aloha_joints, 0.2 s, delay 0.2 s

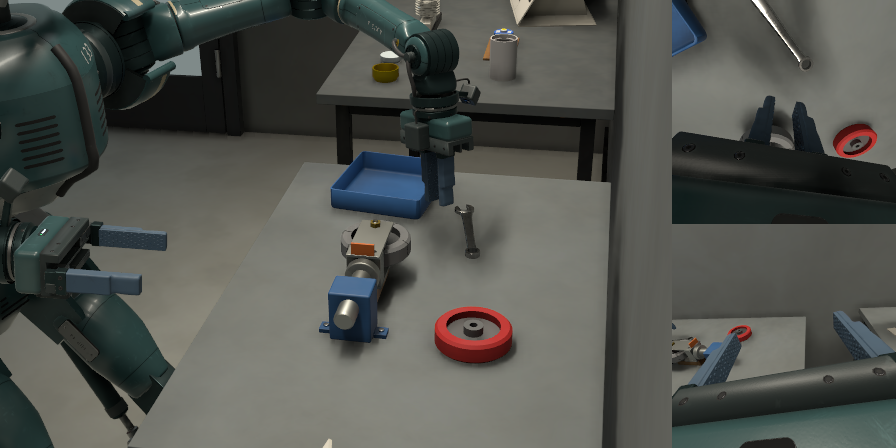R joints 6 19 26 144 -125 70 -16, 438 -263 239, 92 38 -8, 39 -91 12, 110. L joints 106 47 -111 82 -76 74 92, 554 282 95, 11 -11 -99, 87 -48 15, 23. Torso joints 257. Base. Camera 1096 -1073 804, -41 79 -46, 89 45 -3
[1.847, 0.828, -1.929, 1.425, -1.323, 1.300, 1.608, 0.21, 0.110, 0.334, 0.449, 2.510, -2.181, 1.223, -0.280, 1.00, 0.257, 0.000, 0.000, 0.000]

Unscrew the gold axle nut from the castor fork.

[1.850, 0.876, -1.889, 1.525, -1.346, 1.278, 1.366, 0.21, 0.110, 0.334, 0.449, 2.510, -2.182, 1.223, -0.279, 1.00, 0.257, 0.000, 0.000, 0.000]
